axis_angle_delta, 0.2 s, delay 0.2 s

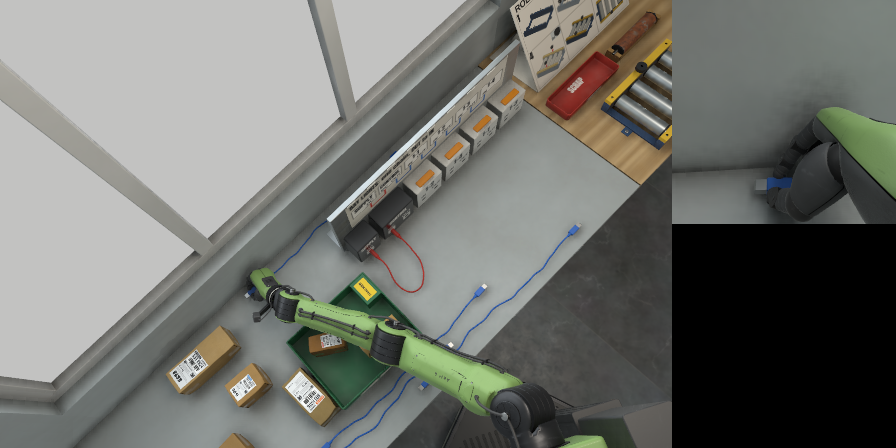R 614 -690 15, 50 -8 -86, 5 -99 12, 2, tips 18 34 124, 20 58 125, 6 44 70, -10 40 62. Base. Camera 256 -183 1621, 4 -36 -93, -95 28 -15

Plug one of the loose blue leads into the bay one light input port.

position: -0.1 0.3 1.3; rotation: -0.03 0.94 -0.35 1.6; gripper: 0.0; thumb: 0.0 1.9 -0.6; index: -0.1 -2.0 -0.8; middle: 0.0 0.0 -0.4; ring: 0.0 0.1 -0.5
base: 0.0 0.0 0.0
